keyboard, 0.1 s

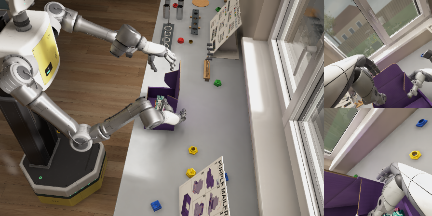R 89 1132 1033, 11 28 95, 80 54 -25, 90, tips 9 -8 131, 25 97 135, 7 98 135, -12 100 131. L 25 941 1096, 29 96 -2, -96 29 6, 63, tips 12 -11 134, 25 -89 135, 7 -90 135, -11 -91 131. Base. Camera 2056, 1 74 67, 100 -2 0

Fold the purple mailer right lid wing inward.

R> d1 f1 i1 e1 j2 x4 thumb 1 2 0 L> d23 r1 s7 j2 x9 thumb 0 -2 0 index 0 2 0 middle 0 2 0 ring 0 2 0
